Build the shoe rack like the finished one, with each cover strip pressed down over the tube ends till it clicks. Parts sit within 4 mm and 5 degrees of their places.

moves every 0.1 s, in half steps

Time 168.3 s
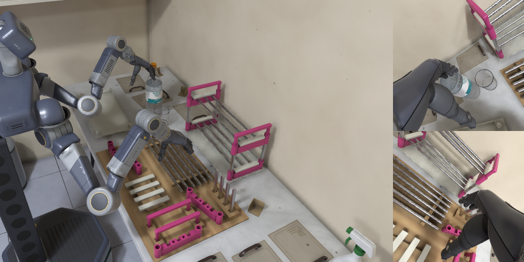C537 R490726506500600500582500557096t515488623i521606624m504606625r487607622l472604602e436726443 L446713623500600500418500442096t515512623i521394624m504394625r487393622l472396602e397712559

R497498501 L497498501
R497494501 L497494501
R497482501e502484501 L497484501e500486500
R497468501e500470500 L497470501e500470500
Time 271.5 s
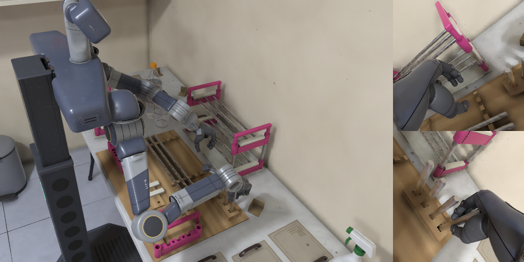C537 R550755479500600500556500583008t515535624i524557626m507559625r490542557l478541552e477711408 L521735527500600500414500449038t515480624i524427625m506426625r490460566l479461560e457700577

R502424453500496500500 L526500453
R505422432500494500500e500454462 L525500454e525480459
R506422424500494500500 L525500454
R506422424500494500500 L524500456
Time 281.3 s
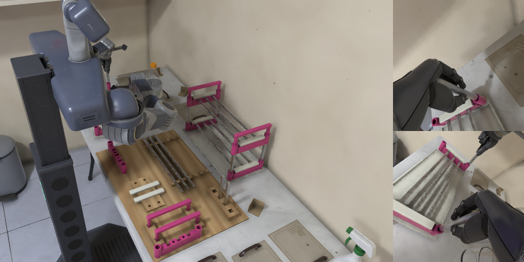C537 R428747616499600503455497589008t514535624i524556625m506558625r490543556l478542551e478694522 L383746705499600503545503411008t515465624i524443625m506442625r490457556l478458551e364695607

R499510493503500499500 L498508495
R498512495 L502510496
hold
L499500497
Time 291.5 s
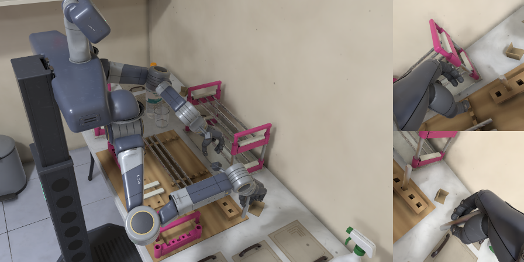C537 R556732453500600499566501575008t515535623i524556625m506559625r490543556l478542551e475693395 L528729515500600500414500449038t515480624i524427625m507427625r490460566l478461559e469681569

R527452411500474500500 L548526414e521492397
R522456422500478500500 L540528428e511496408
R516466441500482500500 L526534453
R510478465500488500500 L513530477
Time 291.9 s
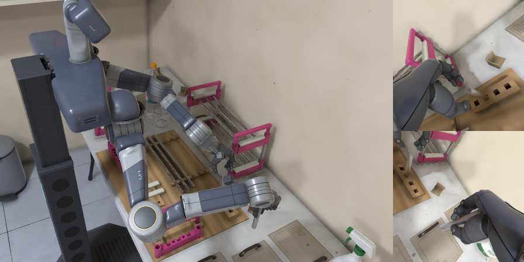C537 R563722434499600500550500586008t515535623i524556625m506559625r490543556l478542551e479686393 L538736497500600500414500449038t515480624i524427625m507427625r490460566l478461559e472681550

R503488488 L502514495
R498496499
hold
hold
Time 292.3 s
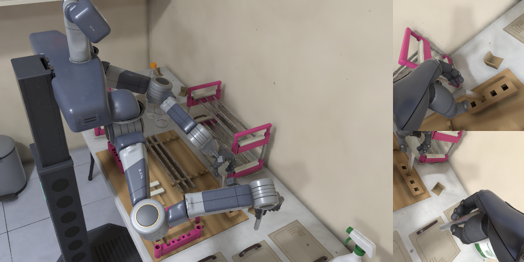C537 R563720432499600500548500587008t515535623i524556625m506559625r490543556l478542551e480685393 L539738496500600500414500449038t515480624i524427625m507427625r490460566l478461559e472682549

hold
hold
R496500500
hold
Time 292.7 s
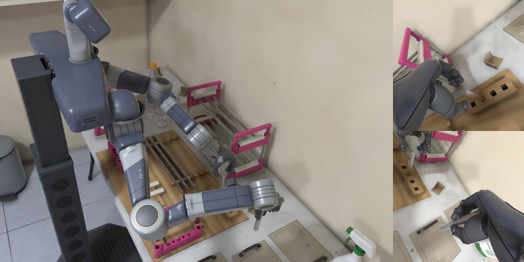C537 R563721432499600500549500587008t515535623i524556625m506559625r490543556l478542551e480685393 L539738496500600500414500449038t515480624i524427625m507427625r490460566l478461559e472682549

L497498501
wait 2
L500516504t500492500i500508500m500509500
L503538508t500488500i500512500m500512500
L501566507t500488500i500512500m500513500
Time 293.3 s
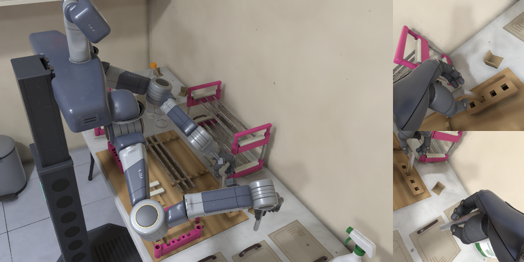C537 R563721432499600500549500587008t515535623i524556625m506559625r490543556l478542551e480685393 L540741496500600500414500449030t515476624i524431626m507431626r490460566l478461559e471683548

L501582503500500500500t500489500i499506500m500506500
L497578501t500497500i499506500m500506500
L496560500t500496500e492520479
L497540503t500498499i500503499m500502499
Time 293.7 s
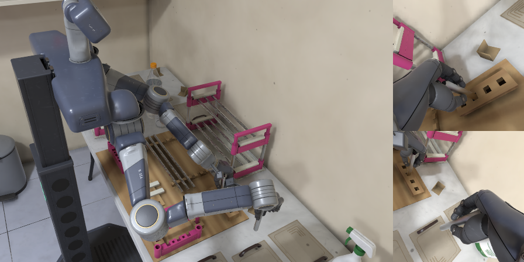C537 R563721432499600500549500587008t515535623i524556625m506559625r490543556l478542551e480685393 L540759497500600500414500449011t515467625i524441626m507442626r490460566l478460559e469690544

L497522501t501492497i499503498m499502498r500500498l501500498
L497510501t502488496i499504498m499503498r500500497
Li499505498l501500497
Li499506498m500504499r500500497
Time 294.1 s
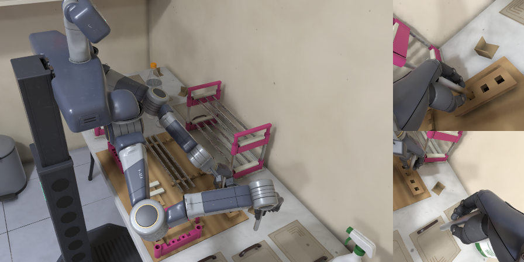C537 R563721432499600500549500587008t515535623i524556625m506559625r490543556l478542551e480685393 L540761497500600500414500449008t515465624i524441625m506443625r490460563l479460557e468691543

Lr500500497l500500498
Lm500503499l500500498
Lr500500497l500499498
hold
Lt501490497i499506498r500499497l500499498
hold
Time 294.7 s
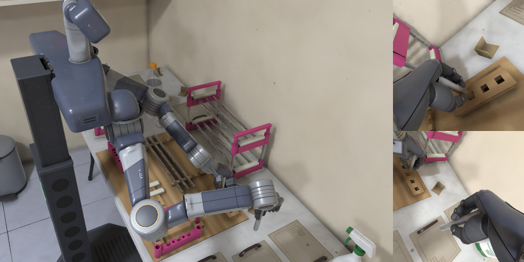C537 R563721432499600500549500587008t515535623i524556625m506559625r490543556l478542551e480685393 L540761497500600500414500449008t515465624i524441625m506443625r490459558l479459553e468691543

L497498503
L497480503r499499499l500499498
L497460501
L497456501
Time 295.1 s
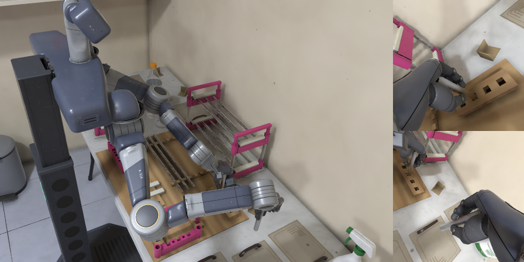C537 R563721432499600500549500587008t515535623i524556625m506559625r490543556l478542551e480685393 L540756497500600500414500449008t515465624i524441625m506443625r490459557l478458551e469690545

L497464501r500499499
L497472501
L497478501
L497486501
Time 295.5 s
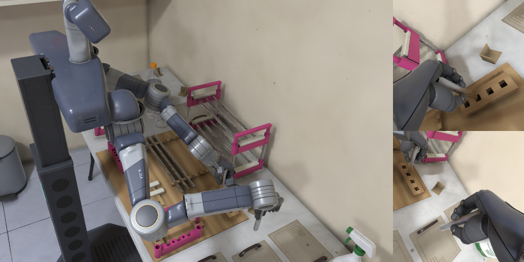C537 R563721432499600500549500587008t515535623i524556625m506559625r490543556l478542551e480685393 L540751497500600500414500449008t515465624i524441625m506443625r490458556l478458551e470688546

hold
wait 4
L496498500
Rt499509497i499496499m500494497
hold
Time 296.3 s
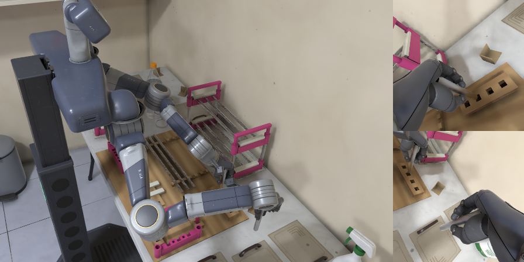C537 R563721432499600500549500587008t515535623i524556625m506559625r490543556l478542551e480685393 L540751497500600500414500449008t515465624i524441625m506443625r490458556l478458551e470687547

hold
B499502502
B496509509
B490518518
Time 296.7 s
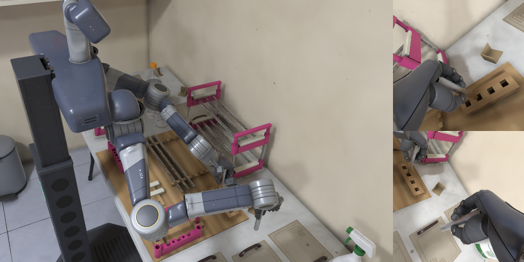C537 R563721432499600500548500588008t514535623i524556625m507559625r490543556l478542551e480685395 L539751498500600500414500449008t515465624i524441625m506443625r490458556l478458551e468687548

B485528527
B480536536
B476543543
B473549549
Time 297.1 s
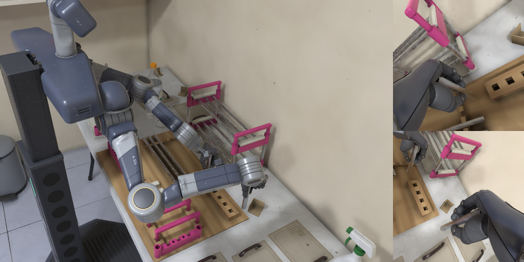C537 R553721459499600500538500592008t514535623i524556625m507559625r490543556l478542551e474685411 L522751521500600500420500440008t515465624i524441625m506443625r490458556l478458551e447688563

B470553554
Rt501509498 B468556557
B467558559
B467558559
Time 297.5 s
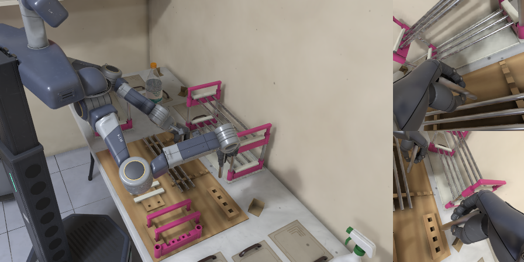C537 R533721497499600500522500598008t514535624i524556625m507559625r490543556l478542551e463685436 L492751553500600500432500427008t515465624i524441625m506443625r490458556l478458551e410687581

B467556557
B469552554
B473548549
B477542543
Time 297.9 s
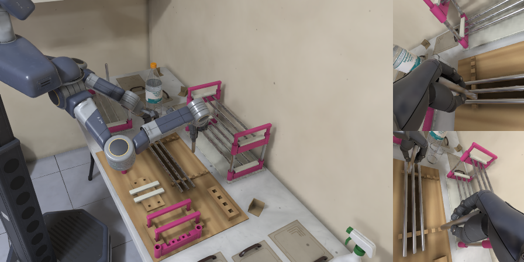C537 R506720529500600500506500600008t514535624i524556625m507559625r490543556l478542551e448685458 L457751578500600500444500417008t515465624i524441625m506443625r490458556l478458551e373687592

B481535536
B485527528
B490519518
B496509508
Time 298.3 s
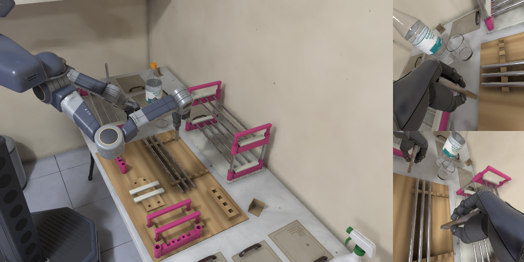C537 R490721545500600499497501600008t514535624i524556625m507559625r490543556l478542551e439685469 L437751589500600500452500412008t515465624i524441625m506443625r490458556l478458551e352687595

hold
hold
Rt502510497
hold
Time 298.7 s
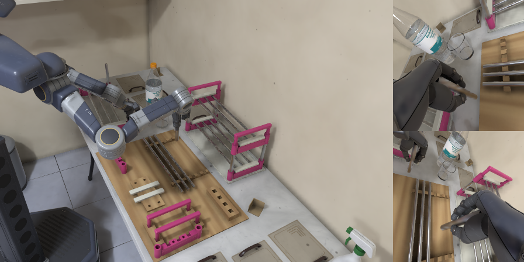C537 R491721545499600500497500600008t515535624i524556625m507559625r490543556l478542551e439685470 L438751589500600500452500412008t515465624i524441625m506443625r490458556l478458551e351687595

hold
hold
Lt502490497i498507498r500499500
hold
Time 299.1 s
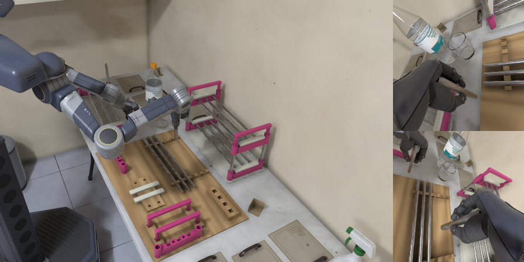C537 R490721545500600500497500600008t515535624i524556625m507559625r490543556l478542551e439685470 L436751589500600500452500412008t515465624i524441625m506443625r490458556l478458551e351687596

L499498498
hold
R478500507500494500500 L490480507
R456504518500486500500 L481456515500504500500
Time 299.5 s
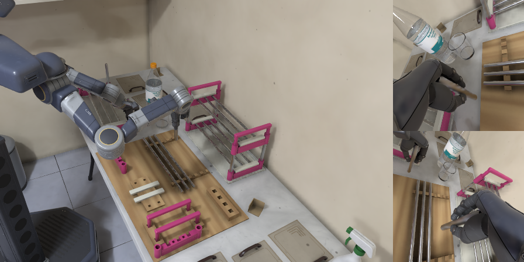C537 R489721546499600500495500600008t515535624i524556625m507559625r490543556l478542551e438686470 L436750590500600500452500412008t515465624i523441625m506443625r490457556l478458551e351687597

R434512531502478499500 L468434531500508500500
R415516541502472499500e495516503 L454422543500510500500
R406516547500468500500 L444420556502514499500e447474578
R403516547500468500500 L437428560502518499500e435474578
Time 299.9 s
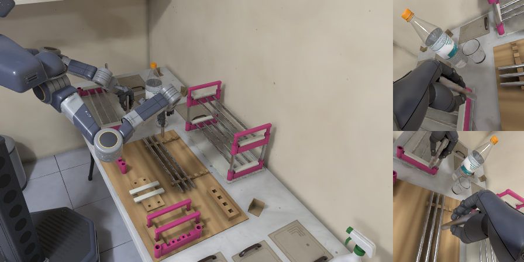C537 R473724554500600500476500597008t515535624i524556625m507559625r490543556l478542551e437689470 L428734599501600501445501416008t515465624i523441625m506443625r490457556l478458551e341683611

R403518547501468502500 L433450568500522500500e421484576
R403518547501466502500 L427476574500526500500e403500571
R405518545503466501500 L422496577500530500500e389512561
R405518545503468501500 L420508579500530500500e384512550
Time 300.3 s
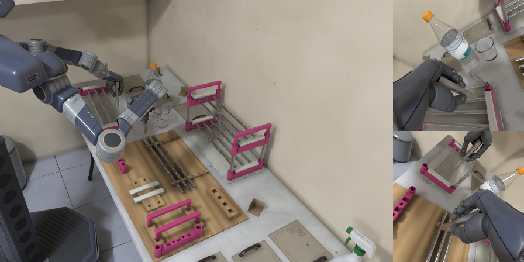C537 R452729565500600501452499588008t515535624i524556625m507559625r490543556l478542551e438693474 L412728615501600501430501428008t515465624i523441625m506443625r490457556l478458551e320682627

R403518547500468500500m500495499 L420512579502530499500e382514537
R403518547500468500500 L420514579502528499500e383510527
R405518545501468502500 L422514580502526499500e388506516
R406518547501468502500 L422516580500524500500e392506506
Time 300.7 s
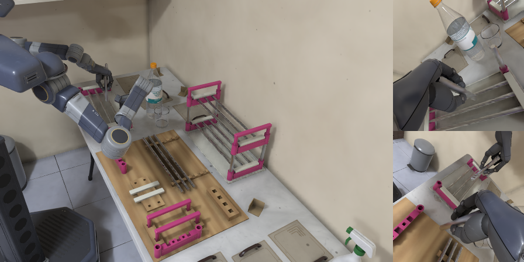C537 R432733575499600501432499574008t515535624i524556625m507559625r490543556l478542551e441696483 L396731632502600502417503445008t515465624i523441625m506443625r490457556l478458551e295684633

R406518547501468502500 L422514580500520500500e402502499
R405516545503466501500 L420514579500516500500e413498494
R405518545503466501500 L420514579e422502488
R405518545500468500500 L422514580e432502486
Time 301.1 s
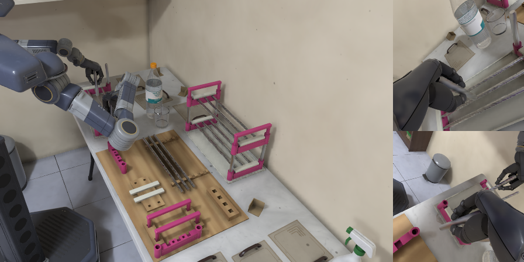C537 R411737586498600501416498554008t515535624i524556625m507559625r490543556l478542551e445698499 L379734650502600501411503454008t515465624i523441625m506443625r490457556l478458551e275685632

R407520544500468500500 L422516580t501490497m500502500e441502485
R411520544501470502500 L422514580e450504483
R429526534501476502500 L422514577e457504483
R454532522503484501500 L422514577502500499500e465504485
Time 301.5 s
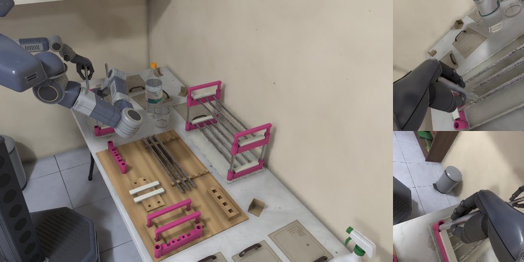C537 R393743595498600500406498534008t515535624i524556625m507559625r490543556l478542551e446700517 L362738667502600501411502454008t514465624i523441625m506443626r490457556l478458551e264685628

R477524509503492501500 L424514576e474506486
L427514574e483510490
Rm499494497 L441522559e495514493
L461532539e504518495
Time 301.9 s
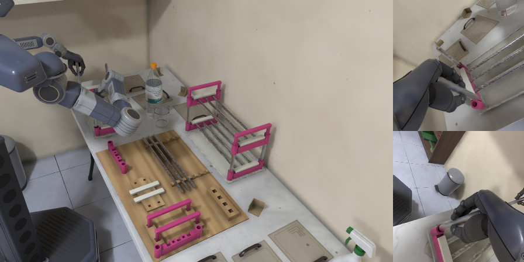C537 R390746596498600501405497531008t515535624i524556625m507559625r490543556l478542551e445702520 L347742683503600501411503454008t514465624i523441625m506443626r490457556l478458551e259687626

L481526518e508514497
L493510505e504504499
R501500497
hold
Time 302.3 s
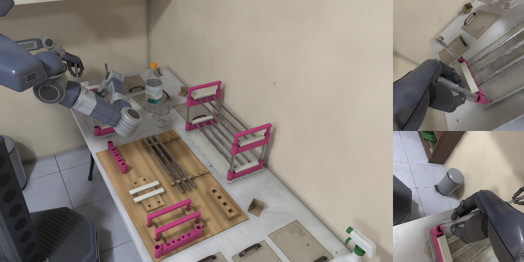C537 R390746596497600501405497531008t515535624i524556625m506559625r490543556l478542551e445702520 L344746686503600501411503454008t514465624i523441625m506443626r490457556l478458551e259689625

hold
hold
L501498497
R500498500 L502498496
hold
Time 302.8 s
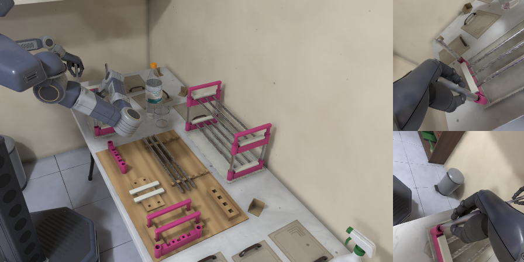C537 R390746597497600501405497531008t515535624i524556625m506559625r490543556l478542551e445702520 L344746686503600502411503454008t514465624i523441625m506443626r490457556l478458551e259689625

hold
R497502495501500497500 L498504497503502498500m500503498
R494506492502500496500 L495508496505502494500
R495510493 L495512496504500495500
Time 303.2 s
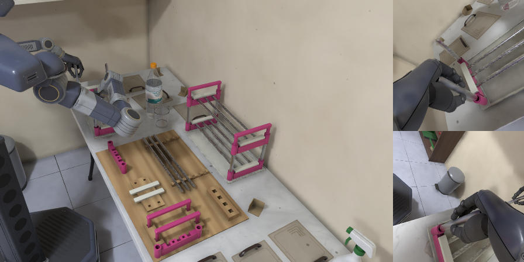C537 R390747596499600502405499531008t515535624i524556625m506559625r490543556l478542551e445702519 L344747685505600503411506455008t514465624i523441625m506443625r490457556l478458551e258691624

R498512497t500510497i499497499 L498512497
R501510497 L501508497
L502502499
hold
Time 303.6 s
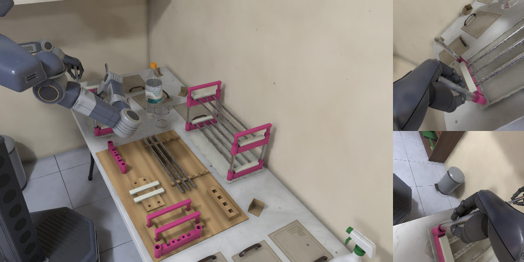C537 R389748596499600502405498531008t515535624i524556625m506559624r490543556l478542551e444702519 L344749685505600504411507455008t514465624i523441625m506443625r490457556l478458551e258692623

hold
R501498497
R501492497
R499488498
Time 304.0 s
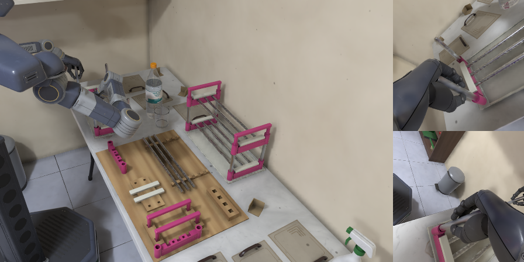C537 R389747596499600502405499531008t515535624i524556625m506559625r490543556l478542551e444702519 L344749685505600504411506455008t514465624i523441625m506443625r490457556l478458551e259692623

R499486498
hold
hold
hold
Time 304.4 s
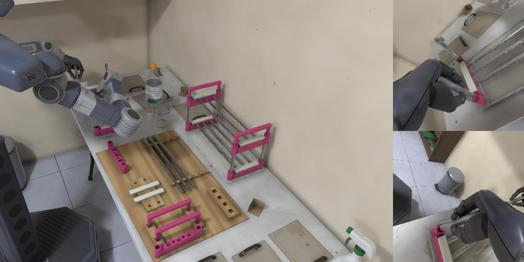C537 R389746596499600502405499531008t515535624i524556625m506559625r490543556l478542551e445702519 L344749685505600504411507455008t514465624i523441625m506443625r490457556l478458551e258692623

R503502498504500499500
R506506498508500497500
R503506498
R501506497
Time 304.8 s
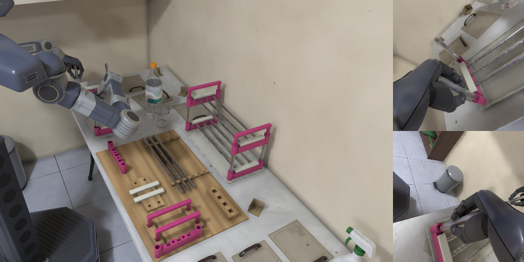C537 R390747596500600505405499531008t515535624i524556625m506559625r490543556l478542551e444703517 L344749685505600504411507455008t514465624i523441625m506443625r490457556l478458551e258692623

R499510498
R499512498
R499508498
Rt499510497m500495498
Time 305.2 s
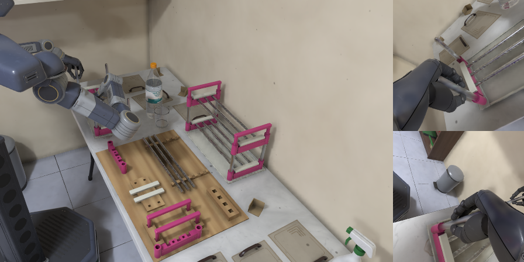C537 R390749596500600505405499531008t515535624i524556625m506559625r490543556l478542551e444703517 L344749685505600504411507455008t514465624i523441625m506443625r490457556l478458551e258692623

R501500497
hold
R501502497t499507497m500496498 L499502498t501493498i499506498m500502499
R501514497t500502499i500499499m500499499 L499514498t500498500i500502500m500501500
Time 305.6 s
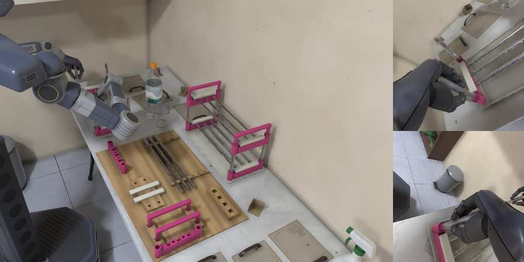C537 R390750596500600505405499531008t514535624i524556625m506559625r490543556l478542551e443704517 L344749686505600504411507455008t514465624i523441625m506443625r490457556l478458551e259692623

R499526498t500499500i500501500m500501500 L501526497t500501500i500499500m500499500
R499524498t501498500i500503500m500502500 L501522497t500502500i500498500m500498500
R499512498t500497500i500504500m500503500 L501512497t500503500i500496500m500496500
Rt500496500i500505500m500504500 Lt500504500i500496500m500495500
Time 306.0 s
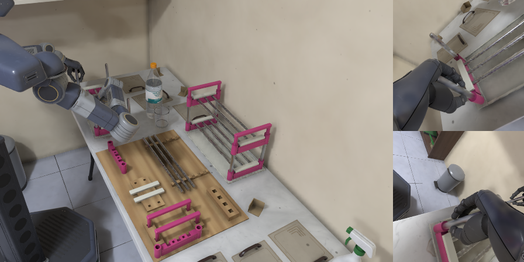C537 R390754596500600505405499531014t515532624i524559625m506562625r490543556l478542551e442706516 L344754685505600504411507455014t514468624i523438626m506440625r490457556l478458551e260695622

Rt500488500i500514500m500512500r500500503l500498504 L499498498t501512500i500489500m500487500r500502503l500502504
R501496497t500490500m500510500r500499504l500499503 L499494498r500503504l500501503
R501488497r500498507l501498506 L499488498r500502506l501502506
R499466498r500499504l500500503 L499466498
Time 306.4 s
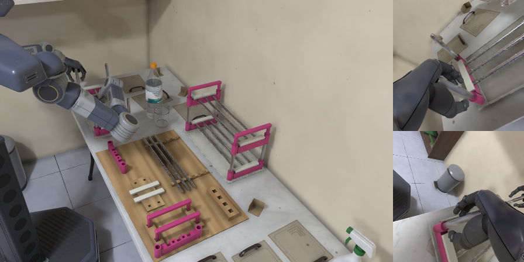C537 R390752596500600505405499531036t515522624i524572625m506573625r490541561l478540556e442705516 L344752685505600504411507455036t515479624i523428626m506428625r490460561l478460556e259694622

R499440498r500501504l500500503e517474510 L499440498l500500503e488468511
R499414498r500500502l500500502e523462516 L501414497r500500502l500500502e486454515
R501402497r500500502e524458517 L499402496r500500502l500500502e486450515
R510414493499500503500e521466510 L497410488500496500500r500500502e483456507
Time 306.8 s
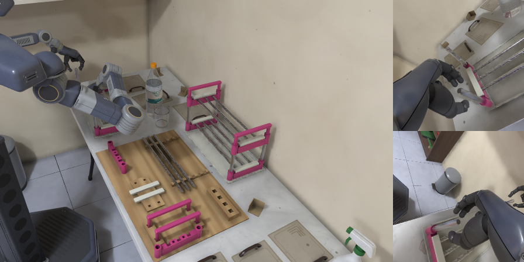C537 R390736596500600506405499531037t514521624i524573625m506573625r490541564l478540558e447698519 L344736685505600504411507455037t515479624i523427626m506428625r490460564l478461558e256686625

R524438489501502504500r500499501l501500501e514478493 L491430472500492500500r500500502e476464500
R550474481501504509500r500499501e503500462 L483458446498482501500
R573506472503506515500e490520436 L471482423498472504500
R588530466505510521500r500500501l500499501e479534423 L466494404498468504500
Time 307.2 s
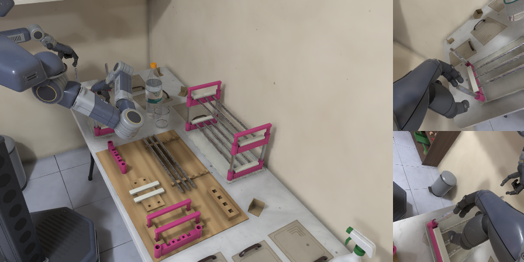C537 R402730592492599508407490534037t514521624i524573625m506573625r490540565l479540559e447698511 L339726673503600504419505441037t515479624i523427626m506428625r490460566l478461559e247679622

R596542463504510524500e471536430 L465498396497466502500
R599546464505510525500e470532445 L464498394494464502500e460516459
R600548466506510523500e474524462 L462500395494462502500e468524461
R599548464505508518500e484516480 L462502398494464502500e475522466
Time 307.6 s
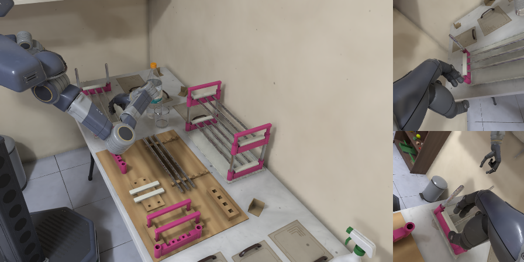C537 R424740584474596513413471541037t514521624i524573625m506573625r490540566l478539560e441705498 L331726650501600502438503422037t515479624i523427626m506428625r490460566l478461559e237681612

R596546463506506515500e495506493 L465504403495466503500e482520471
R593546466503504508500e506494505 L472512420495472503500e491522480
R588546469e514488517 L480518443497480502500e497522485
R565546478e512492521 L490514471
